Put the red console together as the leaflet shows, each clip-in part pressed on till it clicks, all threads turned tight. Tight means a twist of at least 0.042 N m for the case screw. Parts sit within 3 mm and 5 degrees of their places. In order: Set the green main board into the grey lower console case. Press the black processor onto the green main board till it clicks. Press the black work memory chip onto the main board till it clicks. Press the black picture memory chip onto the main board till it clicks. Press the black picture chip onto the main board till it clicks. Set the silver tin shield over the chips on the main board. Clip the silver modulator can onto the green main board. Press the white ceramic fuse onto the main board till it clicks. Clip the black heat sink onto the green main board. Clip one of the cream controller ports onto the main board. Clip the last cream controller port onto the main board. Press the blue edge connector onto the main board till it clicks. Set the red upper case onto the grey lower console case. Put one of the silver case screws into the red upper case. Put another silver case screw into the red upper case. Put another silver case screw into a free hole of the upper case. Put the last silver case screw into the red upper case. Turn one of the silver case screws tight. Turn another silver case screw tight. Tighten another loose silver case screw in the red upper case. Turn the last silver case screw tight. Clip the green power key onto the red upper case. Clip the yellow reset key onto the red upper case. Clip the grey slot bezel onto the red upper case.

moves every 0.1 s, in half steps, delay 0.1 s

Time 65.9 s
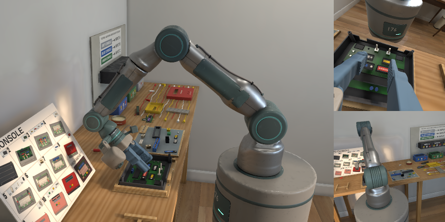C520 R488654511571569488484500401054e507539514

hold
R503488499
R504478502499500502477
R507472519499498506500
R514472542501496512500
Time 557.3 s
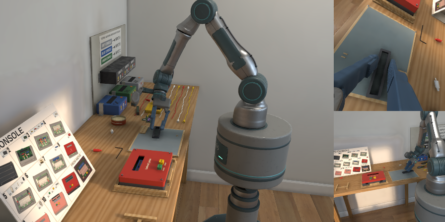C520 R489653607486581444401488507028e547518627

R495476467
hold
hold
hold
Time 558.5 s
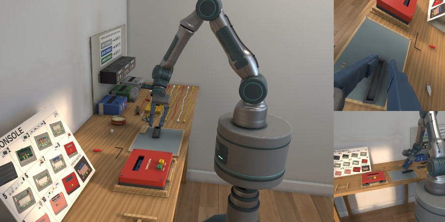C520 R488649602486581443401488507028e549516625

R505478531
R506494525
R503502512
hold
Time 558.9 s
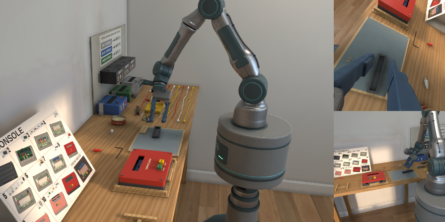C520 R489646608486581443401488507038e551515627

hold
hold
hold
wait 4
R501514498500498500500
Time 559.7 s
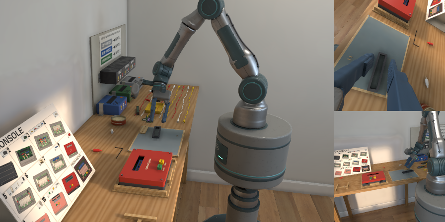C520 R489646608486581443401488507038e551515627

R501534498
R501548498
R503550499
R504540500
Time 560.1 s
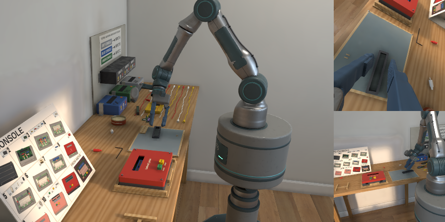C520 R489654608487581443401488506038e544520629

R502526501
R503510499
hold
hold
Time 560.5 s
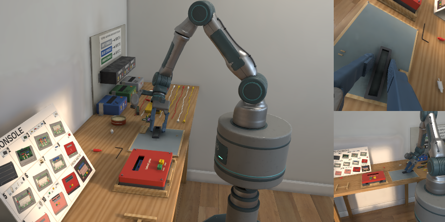C520 R489659608487581443401488507038e541523630

hold
R503498499502500501490
hold
R503498499500500500500
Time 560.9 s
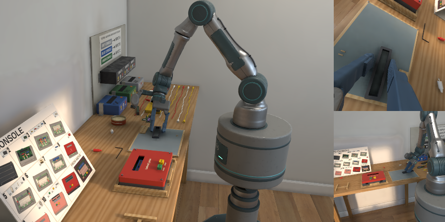C520 R489659608486581444401488506035e542522630

hold
hold
hold
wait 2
R503490499
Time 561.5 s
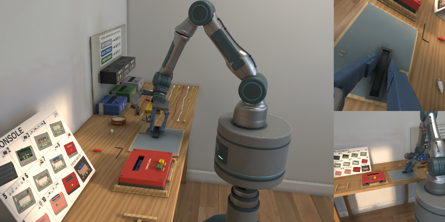C520 R489659608487581443401488507031e541522630

R502478496
R499460488
R497448472
R494448446
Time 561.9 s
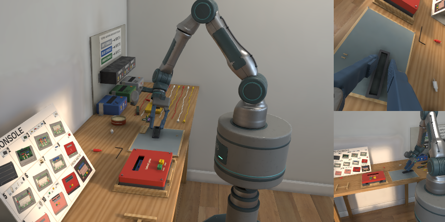C520 R489652606486581443401488506028e546518627

R495468454500502500500
R498490477
hold
R502498501500500500500
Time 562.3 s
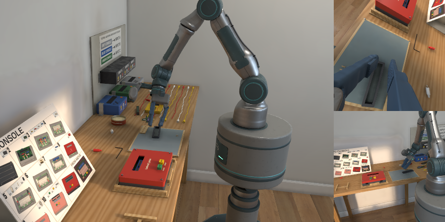C520 R488648599486582444401488507028e548516623

R503496499
hold
hold
hold
R503496503500500500510
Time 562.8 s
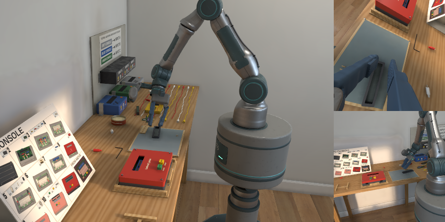C520 R488648599486582444401488507028e549516623

R504486520
R507476536499498502500
R508484539
R507498532500498500500
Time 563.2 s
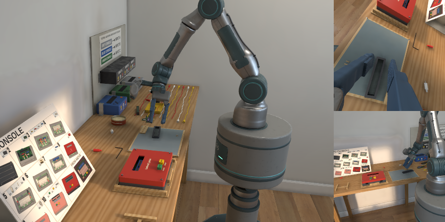C520 R489645606486581443401487507038e551515626

R503504517
hold
hold
hold
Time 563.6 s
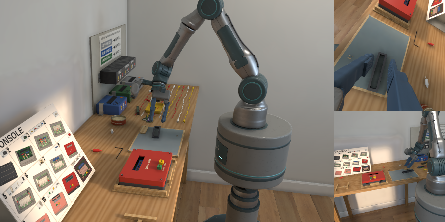C520 R489646608487581443401488506038e550515627

hold
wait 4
R503516499
R503534499
R500548500
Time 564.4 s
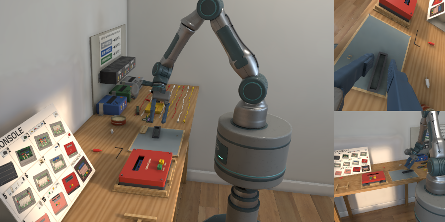C520 R489650608487581443401488506038e548517628

R500550500
R503540499
R503526499
R505510498
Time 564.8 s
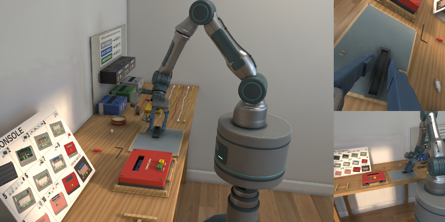C520 R489658608487581443401488506038e542522630

hold
hold
hold
R503498499500498500490
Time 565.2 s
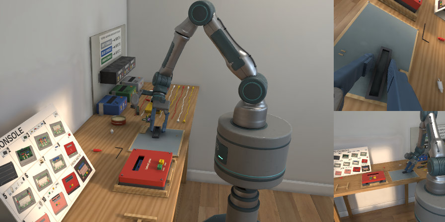C520 R489659608487581443401488506038e541522630

hold
hold
hold
R501500498
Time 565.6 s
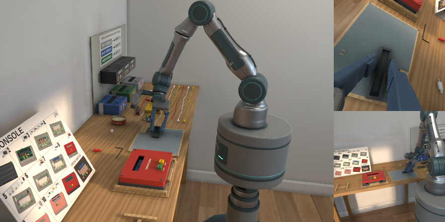C520 R489659608487581443401488505030e541523630

hold
R501500498499500502500
hold
hold
hold
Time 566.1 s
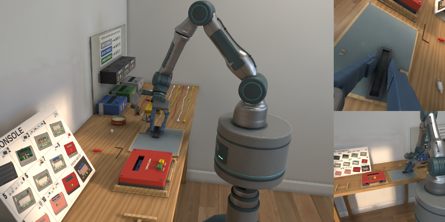C520 R489659608487581443401488505030e541523631

R501490498
R502480496
R502472490500492500500
R502472481500484500500
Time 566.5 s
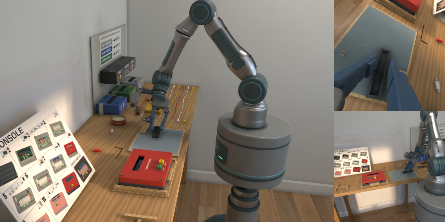C520 R489656607488581443401488503028e543521629

R500474471500474500500
R502482472500474500500
R503490484500484500500
R503496495
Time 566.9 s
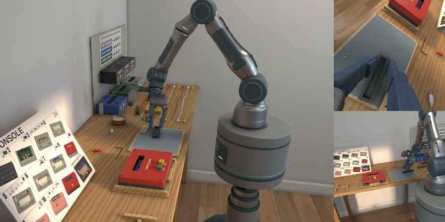C520 R489652603498581442401488488028e543520626

R503498499499500502500
hold
hold
hold
